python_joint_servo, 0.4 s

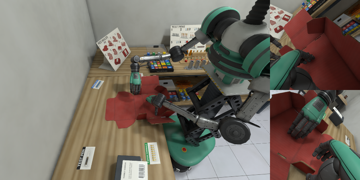R joints 38 13 -24 68 -121 84 102, 523 -90 66, 8 1 -100, -5 100 0, 47, tips 15 16 124, 21 77 125, 4 78 125, -12 78 122, -27 81 109. L joints 28 29 -48 91 68 -63 -52, 410 38 15, 0 -2 -100, -8 100 -2, 96, tips 15 13 123, 21 -105 124, 5 -106 124, -13 -107 122, -28 -103 103. Torso joints 342. Base. Camera 565 583 713, -3 -72 -69, -100 5 -1
right.servo_j([0.662, 0.231, -0.421, 1.179, -2.105, 1.464, 1.789])
right.gripper.move(0.047)
right.move_thumb(0.015, 0.016, 0.124)
right.move_index(0.021, 0.077, 0.125)
right.move_middle(0.004, 0.078, 0.125)
right.move_ring(-0.012, 0.078, 0.122)
right.move_little(-0.027, 0.081, 0.109)
left.servo_j([0.495, 0.512, -0.830, 1.583, 1.179, -1.101, -0.909])
left.gripper.move(0.096)
left.move_thumb(0.015, 0.013, 0.123)
left.move_index(0.021, -0.105, 0.124)
left.move_middle(0.005, -0.106, 0.124)
left.move_ring(-0.013, -0.107, 0.122)
left.move_little(-0.028, -0.103, 0.103)
torso.move(0.342)
base.move(0.000, 0.000, 0.000)

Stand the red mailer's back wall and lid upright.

right.servo_j([0.665, 0.226, -0.423, 1.151, -2.105, 1.450, 1.771])
right.move_index(0.021, 0.078, 0.125)
right.move_ring(-0.013, 0.078, 0.122)
left.servo_j([0.498, 0.496, -0.845, 1.546, 1.161, -1.099, -0.911])
left.move_thumb(0.015, 0.012, 0.123)
left.move_index(0.021, -0.105, 0.125)
left.move_middle(0.003, -0.107, 0.126)
left.move_ring(-0.013, -0.106, 0.122)
left.move_little(-0.028, -0.105, 0.102)
